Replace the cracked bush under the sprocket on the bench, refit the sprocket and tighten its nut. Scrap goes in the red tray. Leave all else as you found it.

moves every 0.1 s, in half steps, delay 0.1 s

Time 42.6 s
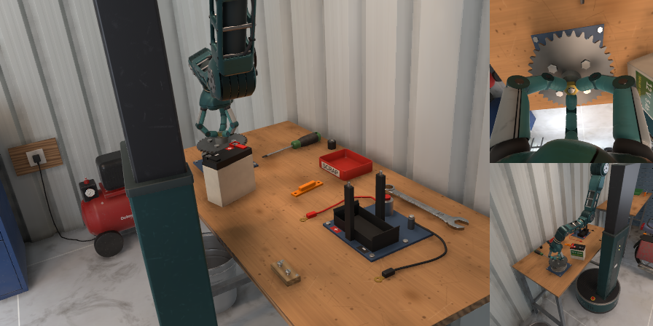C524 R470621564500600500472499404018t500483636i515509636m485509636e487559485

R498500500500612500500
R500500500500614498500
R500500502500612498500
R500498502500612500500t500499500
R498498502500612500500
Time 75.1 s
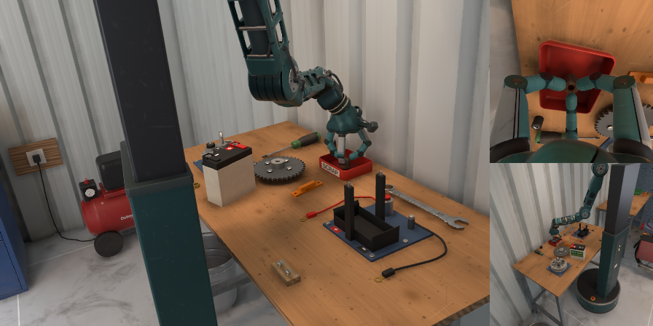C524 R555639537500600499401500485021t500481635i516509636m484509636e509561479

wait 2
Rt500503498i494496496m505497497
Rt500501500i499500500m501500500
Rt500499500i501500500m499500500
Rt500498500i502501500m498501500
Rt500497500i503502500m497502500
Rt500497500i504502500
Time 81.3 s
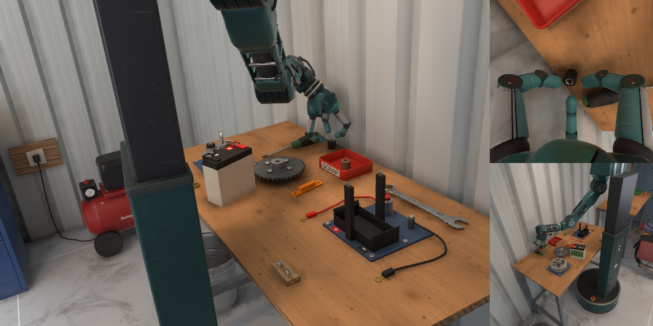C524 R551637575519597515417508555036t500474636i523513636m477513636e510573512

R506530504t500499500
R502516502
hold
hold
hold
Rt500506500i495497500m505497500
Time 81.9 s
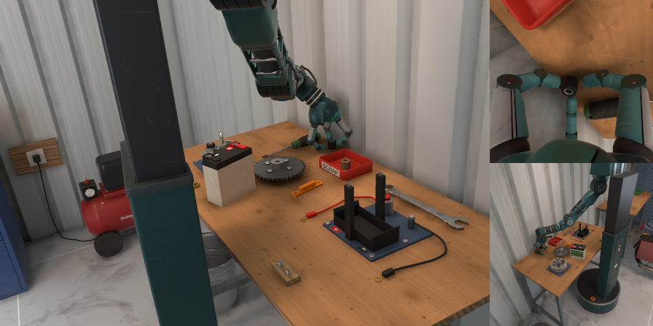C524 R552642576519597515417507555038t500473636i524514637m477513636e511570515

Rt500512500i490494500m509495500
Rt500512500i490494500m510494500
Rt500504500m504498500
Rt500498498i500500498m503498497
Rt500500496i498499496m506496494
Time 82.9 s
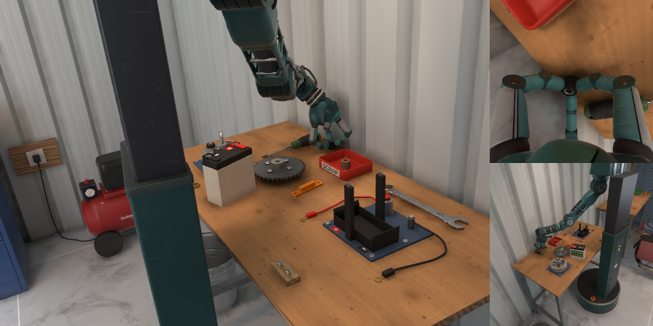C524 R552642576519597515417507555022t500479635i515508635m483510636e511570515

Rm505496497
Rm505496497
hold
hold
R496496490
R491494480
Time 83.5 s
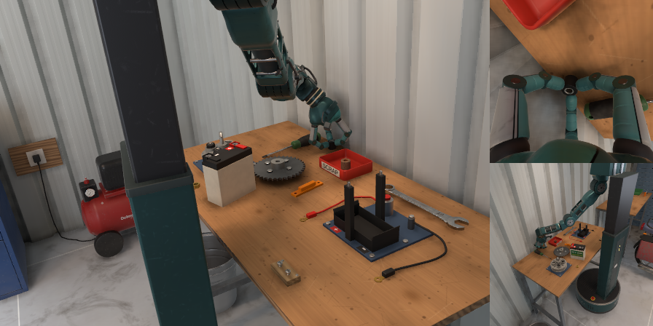C524 R552642576519597515417507555022t500479636i515508635m483510636e511570515

R488494467
R486498459t500504498i497497498m505496496
R488504467t500503498i498498498m505496497
R493506482i498498498m505496497
R496506494i498498498m505496497
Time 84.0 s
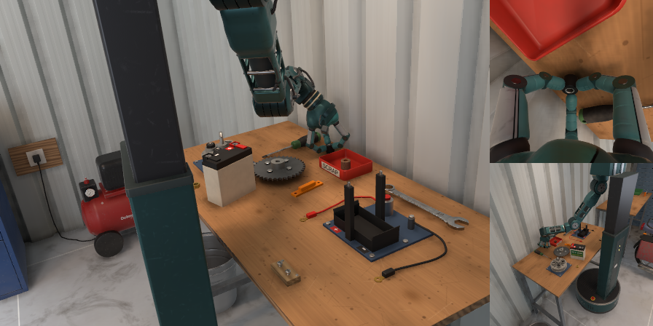C524 R549641568519597515417507555021t500480636i515509636m483510636e509578506

Ri498498499m505496497
Rt500504498i497497499m505496497
Rt500505498i497497498m506495496
R500500500500500500500i496496498m507495496
Ri496496497m507495496
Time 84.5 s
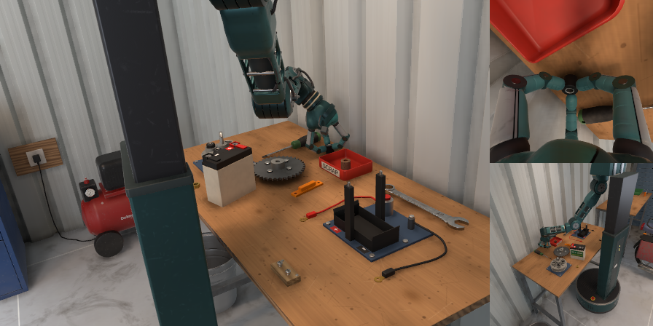C524 R549641568519597515417507555021t500480636i515509636m483510635e508579505

Rt500505497i496496497m507494496
Ri496496497m507494496
R500500500i496496497m507494495
Ri496496497m507494495
Ri496496497m507494495
Ri496496497m507494495
Ri496496497m506494495
R500502500t500502499i498498499m503497498
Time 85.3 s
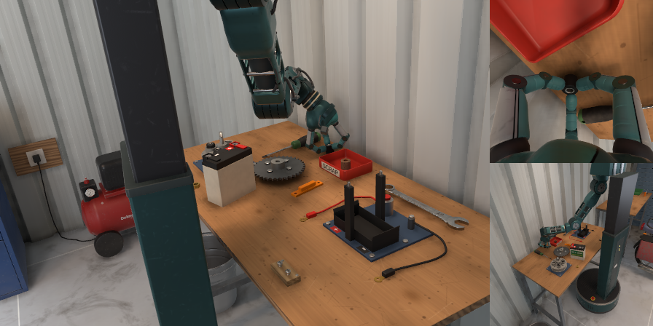C524 R549641568519597515417507555021t500480636i515509636m483510636e508579505

R500504500t500499500i500500501m500500501
Ri501501500m499500500
Rt500498500i502501500m498501500
Rt500498500i503502500m498501500
Rt500497500i503502500m497502500
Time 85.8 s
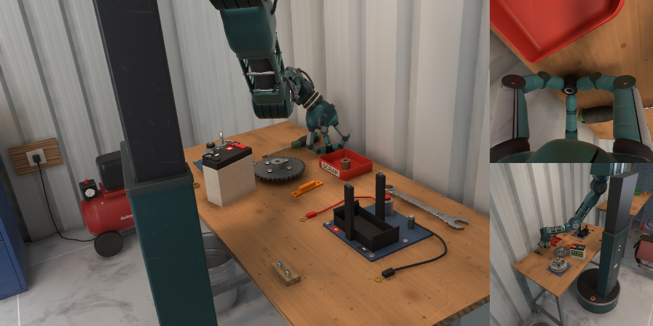C524 R549642568519597516417507555025t500478636i516509636m482510636e508579505

Rt500493500i508504500m493504500
R500500500m494503500
Rt500497500
Rm499501501
R502500500496498504500
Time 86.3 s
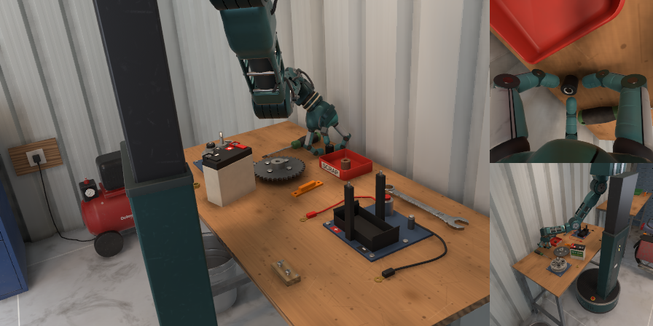C524 R549642568519597515417507555040t500471636i524514636m476514636e508579505

R502498500492494508500
R502496502487492515500
R502496502481488521500
R502494502481488521500t500500501
R502496500485490515500
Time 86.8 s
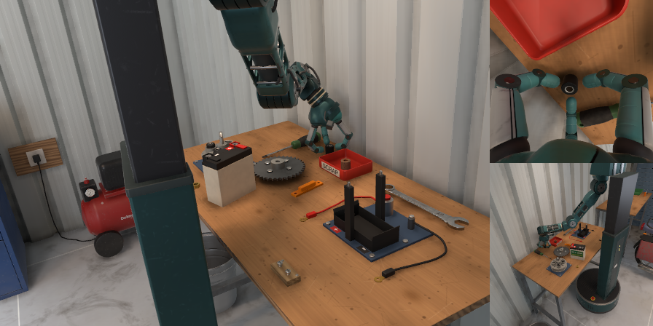C524 R549641568506600505413503548040t500471636i524514636m475514637e512575509

R502498500492494510500
R500498500
hold
hold
Rt500501500m501500500
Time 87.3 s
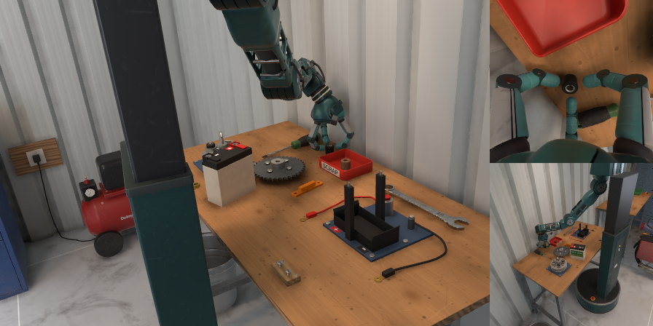C524 R549641567500600500411500545040t500471637i524514636m475514637e514571513

Rt500507500i495497501m506497500
Rt500512500i490494501m510494500
Rt500511500i490494500m511494500
Rt500509499i490495499m509495499
Rt500497499i498499499m501499499
Rt500500497i494497495m505497495
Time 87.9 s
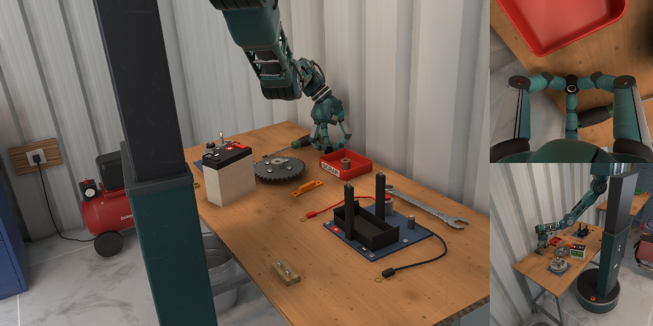C524 R549641568500600500411500545021t500482638i516509638m484510638e514571513

Rt500500497i495497495
Ri496498497m504498497
Ri497498498
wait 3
Rm503497498
Rm503497498
Ri497497498m503497498
Ri497497498m503497498
Ri498497498m503497498
R500496500i498497498m503497498
R500486500i498497498m503497498e500484500
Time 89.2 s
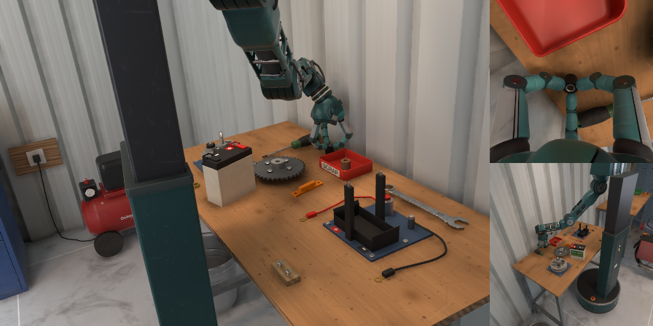C524 R549641568500600500411500545021t500480635i515509636m484509636e514571513

R500470500i497497498m503496498e500466502
R500456500t500503499i497496498m503496498e500454502
R500446500i496496497m504495497e500454500
R500442500t500504498i496495497m504495497e500456498
R500448500i495495496m505494496e500458500
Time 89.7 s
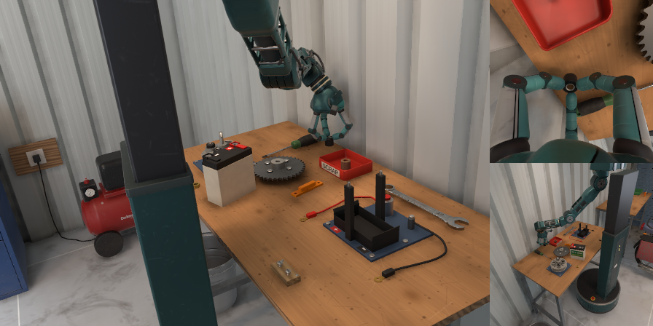C524 R549632568500600500411500545020t500480636i515509636m485509636e514563513

R500458498t500505497i494494496m505494496e500458500
R500458500t500506496i494493495m506493495e500456500
R500456500i493493494m506493494e500456500
R500456500t500507496i492492494m507492494e500456502
R500458498t500506496i494494495m505494495e500456500
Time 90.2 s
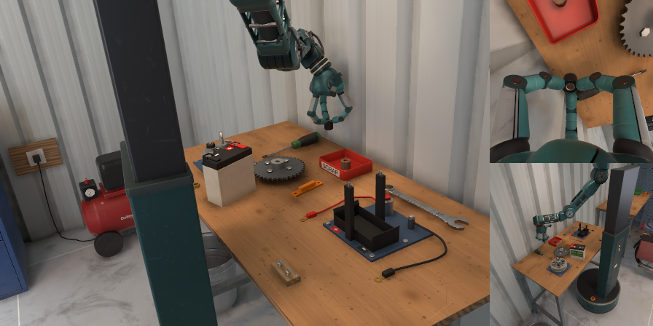C524 R549619568500600500411500545020t500480636i515509636m485509636e514551513

R500460500i495494496m504494496e500454502
R500468500i495494496m504494496e502452504
R500480500i495494496m504494496e502468504
Ri495494496m504494496
Ri495494496m504494496
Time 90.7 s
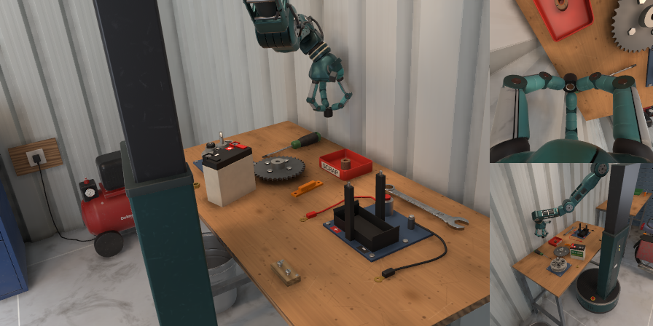C524 R549610568500600500411500545020t500480636i515509636m485509636e514540513

Ri495493496m505493496
Ri495493495m505493495
Ri495493495m505493495
R490500500500494500500i495493495m505493495
R474500501500480500500t500507496i495493495m505493495
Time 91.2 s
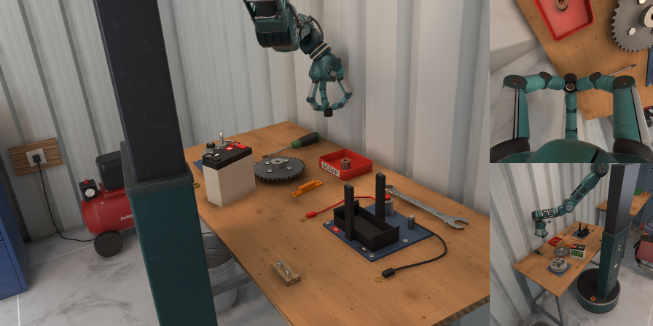C524 R549610568500600500411500545020t500480636i515509636m485509636e514540513

R452502504500464500500i494492495m505492495
R434502505500450500500i494492495m505492495
R420502504500440500500t500507495i494492494m506492494
R416502506500436500500i494492494m506492494
R416502506500436500500t500508495i494492494m506492494
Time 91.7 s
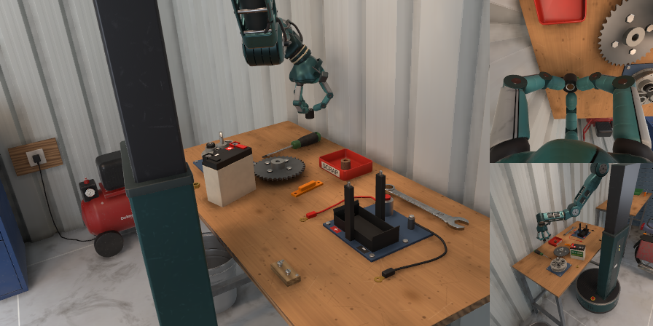C524 R533611569500600500400500506020t500480636i515509636m485509636e506548506

R416504508500436500500i494491494m506491494
R414504508500436502500i494491494m506491494
R410502508500434502500i493491494m506491494
R406502508502434502500i493491494m507491494
R400504507502436500500t500509494i493491493m507491493
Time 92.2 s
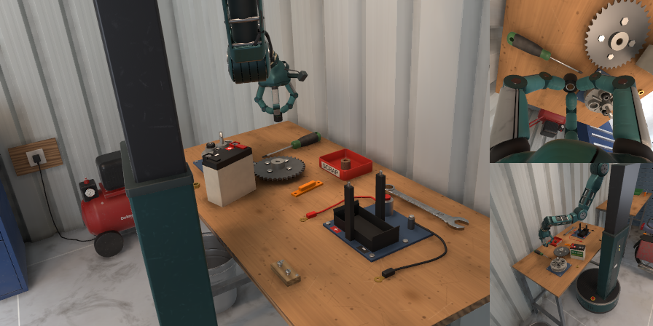C524 R510612571500600500414500449020t500480636i515509636m485509636e497554497

R396506507500438500500i493491493m506491493
R392506507500442502500t500508495i493491494m506491494
R391512509500448502500i493491494m506491494
R393520509500454502500i494491494m506491494
R418528506500464502500t500509494i494490493m506491494
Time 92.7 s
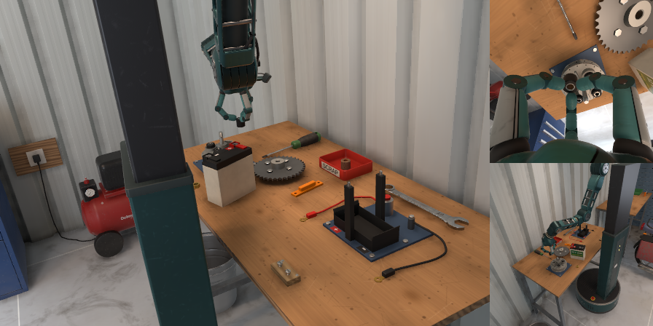C524 R482614573501600500452500412020t500480636i515509636m485509636e489556493

R454536504500480502500i494490494m506490494
R482532501i494490494m506490494
R496516500502498500500t500508495i494490494m506490494
R500502500502500500500i494490494m506490494
Ri494490493m506490494
